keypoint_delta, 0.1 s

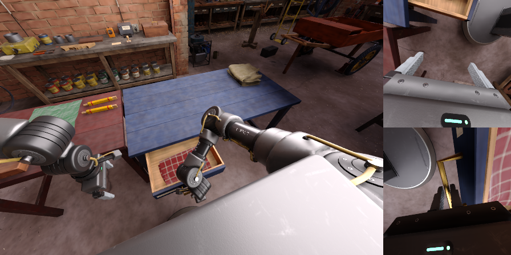R 19 754 170, -6 98 17, -37 -18 91, 16. L -317 513 150, -2 100 5, 37 5 -93, 110. Base. Camera 1457, 0 78 63, 100 0 0

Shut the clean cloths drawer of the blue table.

R501499500493497514505503485 L500500500 B500500500
